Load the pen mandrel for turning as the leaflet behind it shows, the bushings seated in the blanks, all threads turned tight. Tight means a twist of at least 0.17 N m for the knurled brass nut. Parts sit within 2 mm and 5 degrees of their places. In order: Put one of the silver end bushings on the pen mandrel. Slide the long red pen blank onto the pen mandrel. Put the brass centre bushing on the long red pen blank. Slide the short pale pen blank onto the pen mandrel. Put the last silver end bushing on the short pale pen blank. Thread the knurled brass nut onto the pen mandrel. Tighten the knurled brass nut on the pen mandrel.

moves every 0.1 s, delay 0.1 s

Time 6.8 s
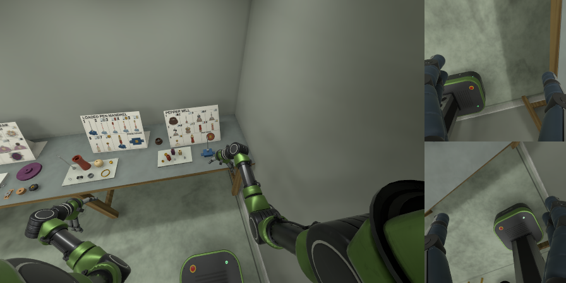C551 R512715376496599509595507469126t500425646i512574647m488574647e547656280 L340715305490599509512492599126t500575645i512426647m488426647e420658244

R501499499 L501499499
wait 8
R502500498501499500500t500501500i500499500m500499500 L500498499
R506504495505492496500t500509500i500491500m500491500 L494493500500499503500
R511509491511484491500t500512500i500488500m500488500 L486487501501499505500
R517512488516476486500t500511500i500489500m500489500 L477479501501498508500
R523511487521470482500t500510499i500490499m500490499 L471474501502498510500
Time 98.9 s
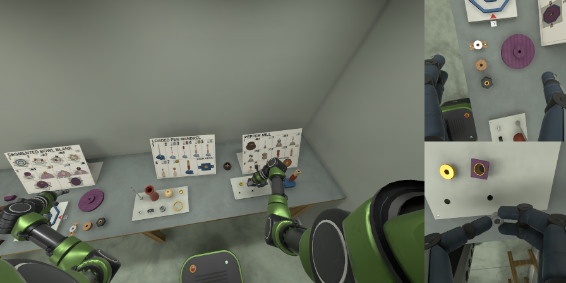C551 R571734355507599509596491526006t500488628i512512630m488511630e559658274 L316695307464593510508492599126t500575645i512426647m488426647e412655247

R553459508516449482500
R556460509514447479500
R557460509511446476500
R558459510508446474500
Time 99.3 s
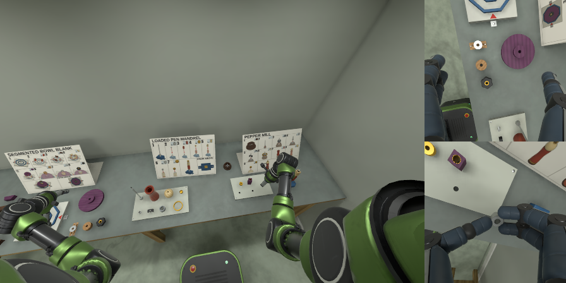C551 R587720359514593533564466569006t500488628i512512630m488511630e560659272 L316695307464593510508492599126t500575645i512426647m488426647e412655247

R559459510502446474500
R559460511495447476500
R559465512485448481500
R559471513476450487500
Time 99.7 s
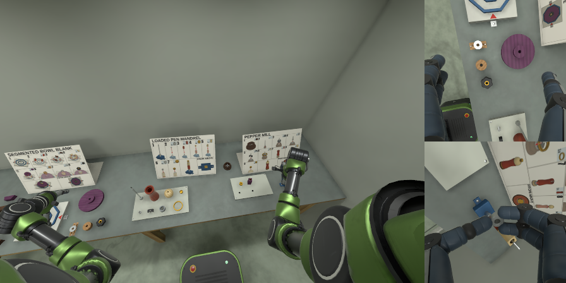C551 R607707363515588545502454589006t500488628i512512630m488511630e564657277 L316695307464593510508492599126t500575645i512426647m488426647e412655248

R556481513469454495500
R551489512467460500500
R541494510471469503500
R530496506477477504500
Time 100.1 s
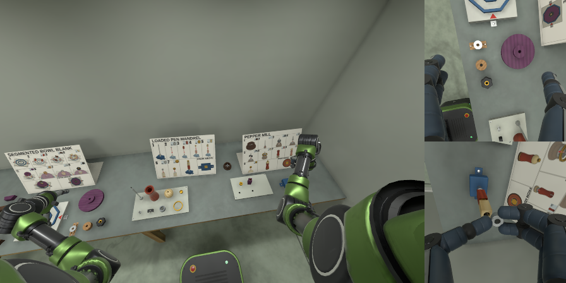C551 R624702367503598519454485587006t500488628i512512630m488511630e576645297 L316695307464593510508492599126t500575645i512426647m488426647e412655247

R517497503486486503500
hold
hold
hold
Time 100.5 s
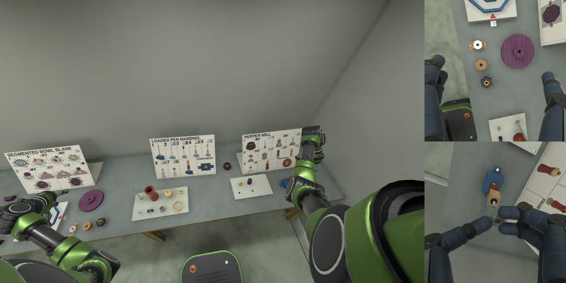C551 R629701367498600503440496580006t500488628i512512630m488511630e580639303 L316695306464593510508492599126t500575645i512426647m488426647e412655247

R500499499
hold
R501504499501500501500
R502511499503500503500
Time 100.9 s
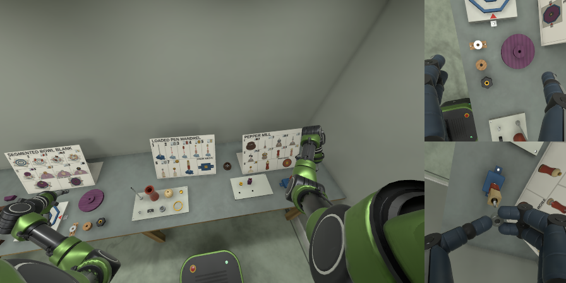C551 R630701368498600503440496580006t500488628i512512630m488511630e580639304 L316695307464593510508492599126t500575645i512426647m488426647e412655247

R502516499504500504500
R502517499504500504500
R501515499
R501512499
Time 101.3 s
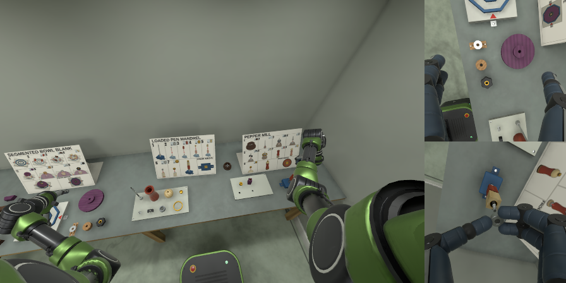C551 R630707368493600507440491580006t500488628i512512630m488511630e581639303 L316695307464593510508492599126t500575645i512426647m488426647e412655247

R500516499
R500526499
R500528499
R500521499
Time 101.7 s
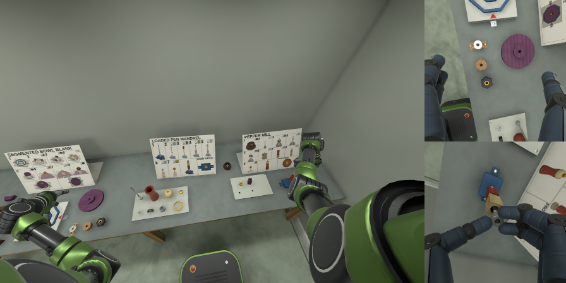C551 R630714368493600507440490580006t500488628i512512630m488511630e582638304 L316695307464593510508492599126t500575645i512426647m488426647e412655247

Rt500501500i500498499m500499500
R500503499t500500501i500499500m500499500
Rt500498500i500502500m500502500
Rt500497500i500503500m500503500
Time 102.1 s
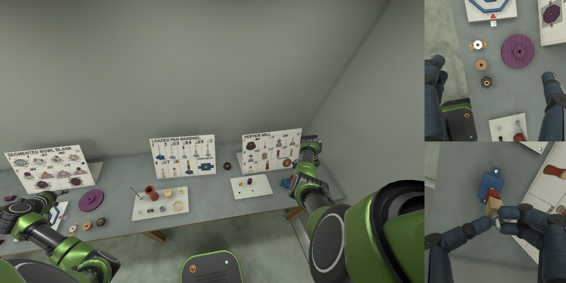C551 R630717368493600507440490580007t500487628i512512631m488511631e583637305 L316695307464593510508492599126t500575645i512426647m488426647e412655247

Rt500496500i500504500m500504500
Rt500493501i500506500m500507500
Rt500492501
Rt500492502
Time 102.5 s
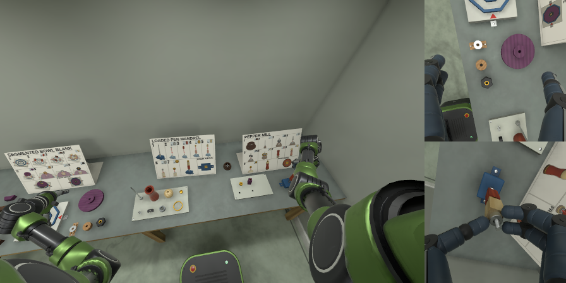C551 R630717368493600507440490580019t500481628i512518631m488517630e583637305 L316695307464593510508492599126t500575645i512426647m488426647e412655247

Rt500497501
Rt500500501
Rt500502500
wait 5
R500499498
hold
hold
hold
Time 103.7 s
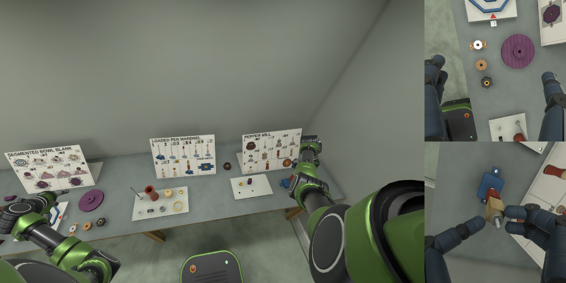C551 R630717368493600507440490580023t500479630i512519631m488519630e583637305 L316695307464593510508492599126t500575645i512426647m488426647e412655247

R499488499
R499477499
R497466499
R493464498500499500500t500496500i500504500m500504500
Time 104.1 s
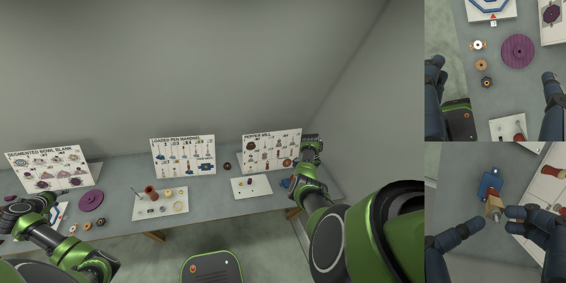C551 R630711368493600507440490580023t500479630i512519631m488519630e582639303 L316695307464593510508492599126t500575645i512426647m488426647e412655247

R483470498500491500500
R470481498500482500500i500504500
R456495498500473500500
R446506497500468500500
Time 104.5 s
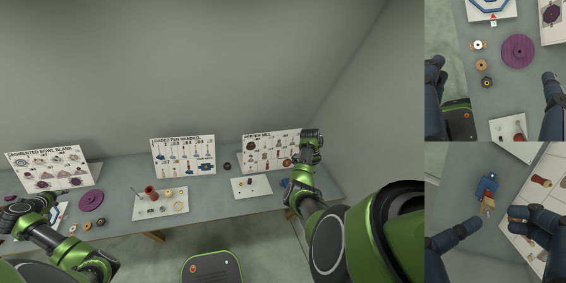C551 R622704368492600506428490569030t500475630i512523631m488523631e575644299 L316695307464593510508492599126t500575645i512426647m488426647e412655247

R440517497500464500500
R439523497500462500500
R439528497500461500500
R440529497500461500500
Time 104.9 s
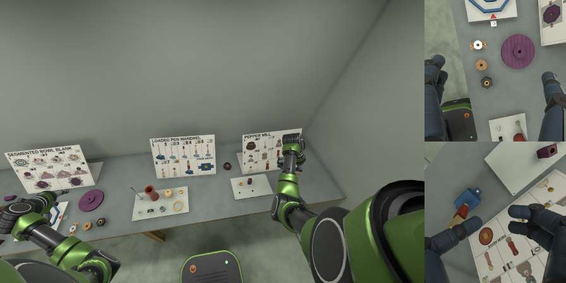C551 R602710367491600502406491534031t500475630i512524631m488523631e564652289 L316695307464593510508492599126t500575645i512426647m488426647e412655247

R440530497501461500500
R440530497501462500500
R440530497501462500500
R440530498501462500500
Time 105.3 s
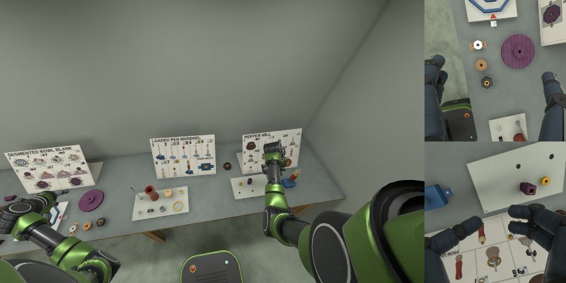C551 R582720366492600498401491490031t500475630i512524631m488523631e556656280 L316695307464593510508492599126t500575645i512426647m488426647e412655247

R440530498501461501500
R440530497501462501500
R442530497501463501500
R446529497501465501500
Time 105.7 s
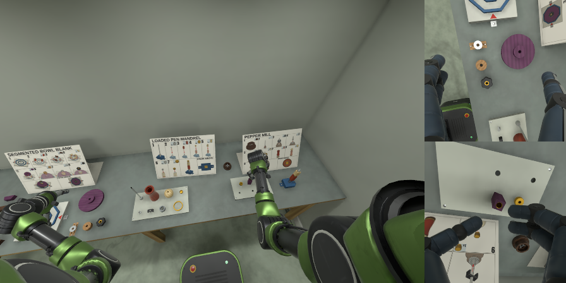C551 R562730366493600495415491449031t500475630i512524631m488523631e552658274 L316695307464593510508492599126t500575645i512426647m488426647e413655247

R456526498501471501500
R467525498501478500500
R480523499501487500500
R490521499
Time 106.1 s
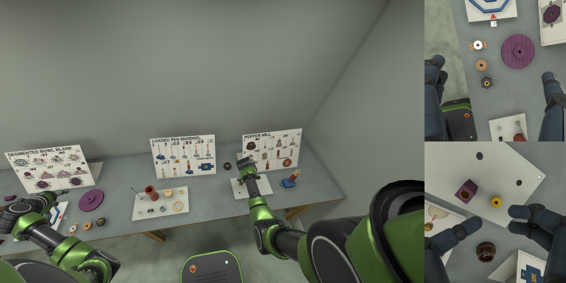C551 R549739365495600493433492426031t500475630i512524631m488523631e550659273 L316695307464593510508492599126t500575645i512426647m488426647e413655247

R497515499500498501500
hold
hold
hold
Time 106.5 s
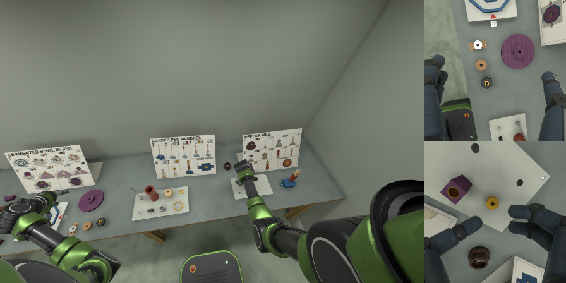C551 R548743365495600493434491425031t500475630i512524631m488523631e549658274 L316695307464593510508492599126t500575645i512426647m488426647e412655247

hold
hold
hold
R502500500
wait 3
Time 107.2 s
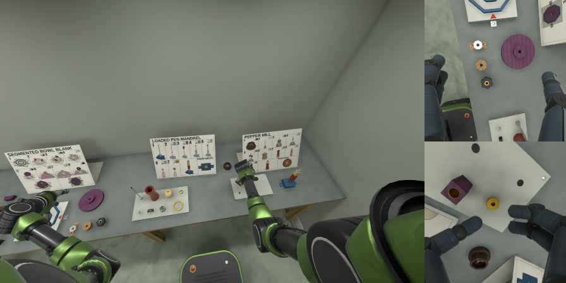C551 R548743365494600493434491425031t500475630i512524631m488523631e549658274 L316695307464593510508492599126t500575645i512426647m488426647e413655247

R500508500
R500517500
R499526500
R500529500
R500528500
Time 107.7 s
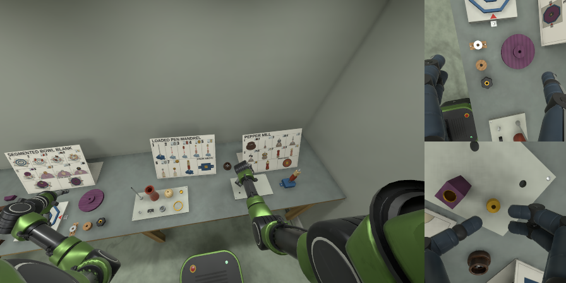C551 R548749366494600493434491425031t500475630i512524631m488523631e549657278 L316695307464593510508492599126t500575645i512426647m488426647e413655247

R500524500
R501518499
R501514499
R501508499
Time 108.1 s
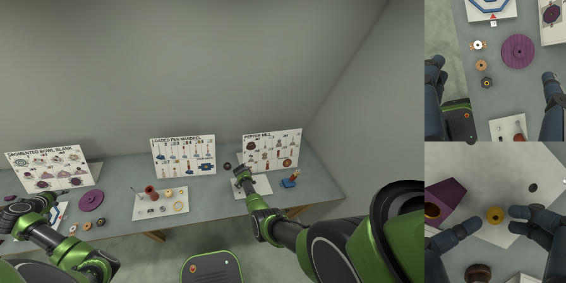C551 R548757366494600493434491425031t500475630i512524631m488523631e548656282 L316695307464593510508492599126t500575645i512426647m488426647e413655247

hold
hold
Rt500504500i500496500m500496500
Rt500505500i500495500m500495500
Rt500505500i500495500m500495500
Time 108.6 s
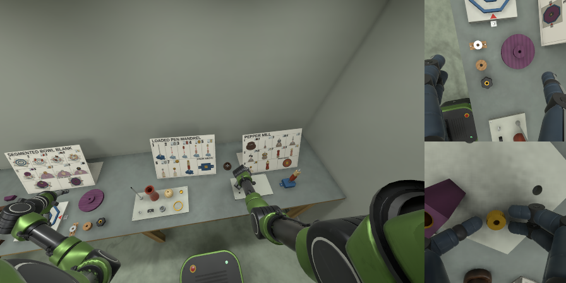C551 R548758366494600493434491425028t500477629i512522631m488522631e548655283 L316695307464593510508492599126t500575645i512426647m488426647e413655247

Rt500505500i500495500m500495500
Rt500505500i500495500m500495500
Rt500505500i500495500m500495500
Rt500501500i500499500m500499500
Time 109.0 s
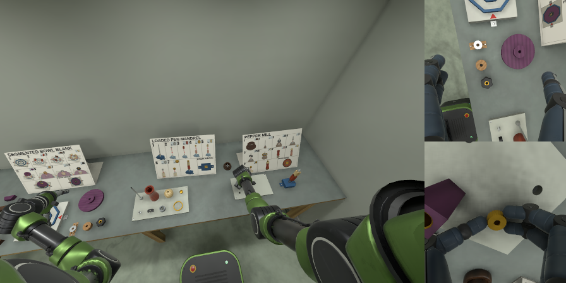C551 R548758366494600493434491425016t500483630i512517631m488516631e548655283 L316695307464593510508492599126t500575645i512426647m488426647e413655247

Rt500502498i500498498m500498498
Rt500505496i500496497m500497497
R501500499t500507495i500495497m500495497
Rt500506497
Ri500495498m500496499
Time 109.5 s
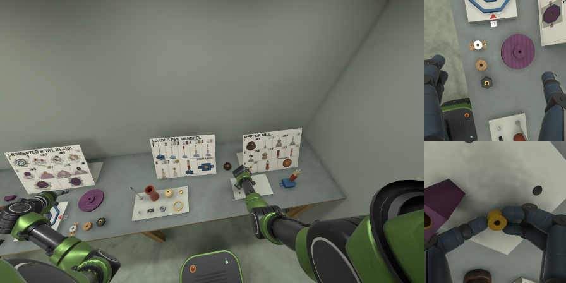C551 R548759366494600493434491425015t500484628i512516630m488515630e548655283 L316695307464593510508492599126t500575645i512426647m488426647e413655247

hold
hold
R501495499
R501491499
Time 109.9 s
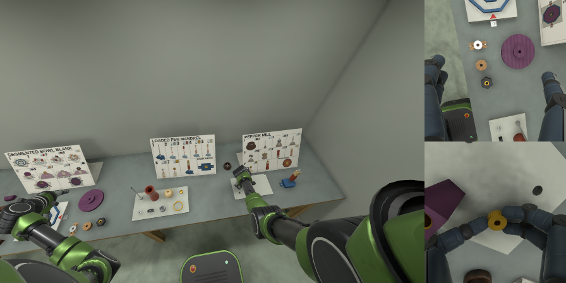C551 R548758366494600493434491425015t500484628i512516630m488515630e548655283 L316695307464593510508492599126t500575645i512426647m488426647e413655247

R501488499
R501486499
R501483499
R501477499
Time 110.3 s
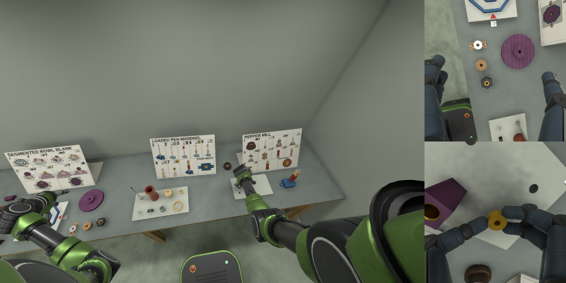C551 R548755366494600493434491425015t500484628i512516630m488515630e549657280 L316695307464593510508492599126t500575645i512426647m488426647e413655247

R501467499
R503457499
R513451500
R525450500500501500500
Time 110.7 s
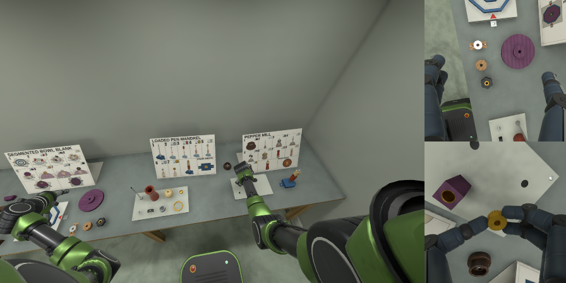C551 R548744366494600494434492425015t500484628i512516630m488515630e549658274 L316695307464593510508492599126t500575645i512426647m488426647e413655247

R541455500
R553461500500502501500
R561466501500502500500
R563468501500502500500
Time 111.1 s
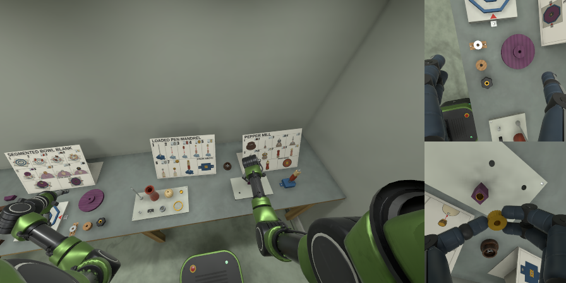C551 R561729366494600494433491426015t500484628i512516630m488515630e553659271 L316695307464593510508492599126t500575645i512426647m488426647e413655247

R563468501500502500500
R563468500500503500500
R564468500
R564468501500502499500
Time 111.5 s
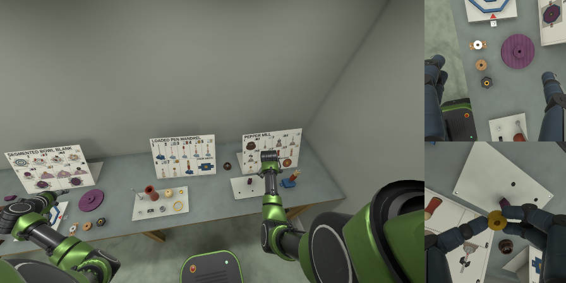C551 R582719367493600494431491428015t500484628i512516630m488515630e557659273 L316695307464593510508492599126t500575645i512426647m488426647e412655247

R564468501500502499500
R564469501500503499500
R564471500500503500500
R565474500
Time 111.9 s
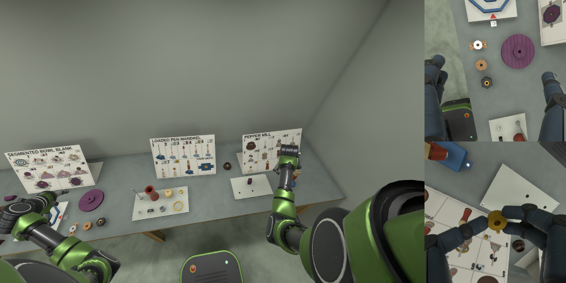C551 R603708368494600494429492430015t500484628i512516630m488515630e564656279 L316695307464593510508492599126t500575645i512426647m488426647e412655247

R563480500500502500500
R558487500
R548493500500502499500
R536497500
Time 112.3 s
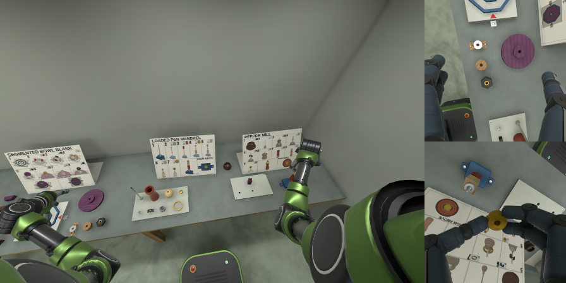C551 R623702368493600494428491432015t500484628i512516630m488515630e572652285 L316695307464593510508492599126t500575645i512426647m488426647e412655247

R522498499
R510499499
hold
hold
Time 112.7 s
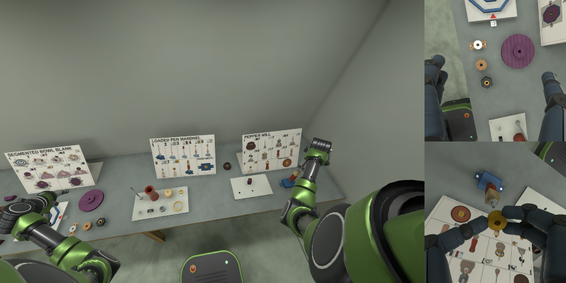C551 R630702368494600494427491432015t500484628i512516630m488515630e575651286 L316695307464593510508492599126t500575645i512426647m488426647e412655247

Rt500505498m500495498
hold
hold
hold
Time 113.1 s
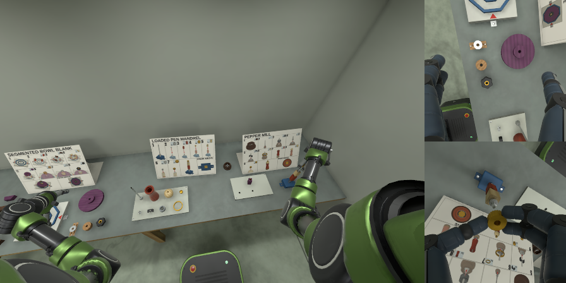C551 R630702368494600494427492432015t500484629i512516630m488515630e575651286 L316695307464593510508492599126t500575645i512426647m488426647e412655247

hold
hold
R499505499499500500500
R499511499498500500500
R499515499
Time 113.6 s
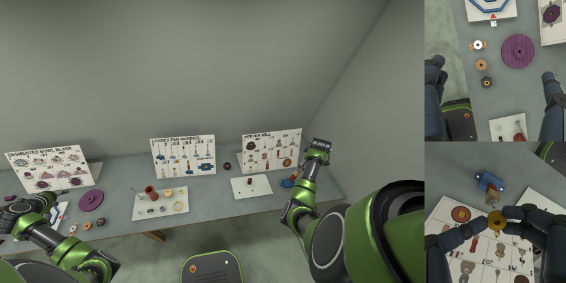C551 R630703368494600494427491432015t500484629i512516630m488515630e575651287 L316695307464593510508492599126t500575645i512426647m488426647e412655247

R500515499498500500500
R500513499
R500511499
R500510499
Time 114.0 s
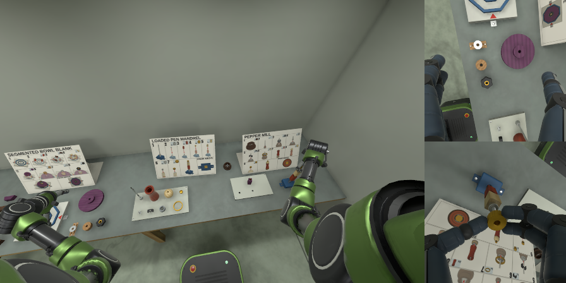C551 R630708368494599492427490433015t500484629i512516630m488515630e575651287 L316695307464593510508492599126t500575645i512426647m488426647e412655247

R500510499
R500510499
R500510499
R500507499
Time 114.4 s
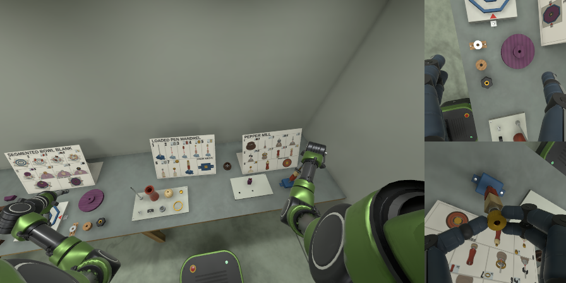C551 R630712368494599492427490433015t500483629i512516630m488514630e575651287 L316695307464593510508492599126t500575645i512426647m488426647e412655247

hold
hold
hold
R500499498501518499500
R500500498501536499500
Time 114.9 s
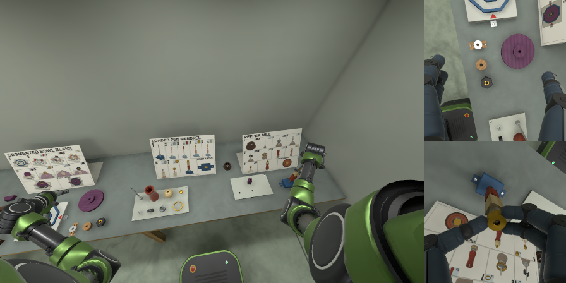C551 R630713368494599492426490433015t500483629i512516630m488514630e575651287 L316695307464593510508492599126t500575645i512426647m488426647e412655247

R500500497501556499500
R500500497501567498500
R500500497501574498500
R500499497500576497500
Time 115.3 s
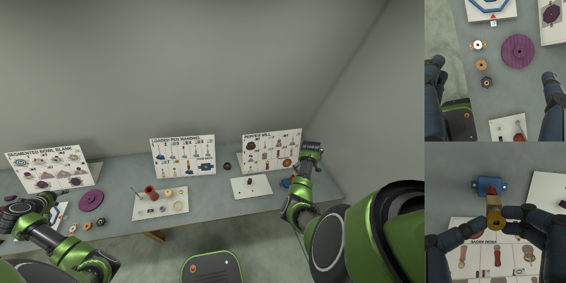C551 R630713368491600498401491487015t500483629i512515630m488514630e575648293 L316695307464593510508492599126t500575645i512426647m488426647e412655247

R500499497500577497500
R500499497499577497500
R499500497498577498500
R499499497498577499500
